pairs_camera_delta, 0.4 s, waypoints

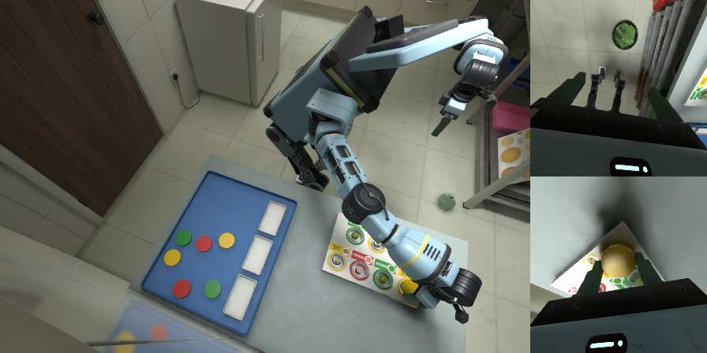R 475 362 886, -10 40 91, -74 59 -34, 57. L 625 -196 984, 0 50 86, -52 74 -43, 110. Base. Camera 1009, 0 -50 -86

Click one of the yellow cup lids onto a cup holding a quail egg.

R: position x=-4 y=-3 z=+4 rotation rx=-2.5 ry=+2.2 rz=-1.3 grip=-9 | L: position x=+0 y=+0 z=+0 | base forward=+0 left=+0 turn_left=+0.0
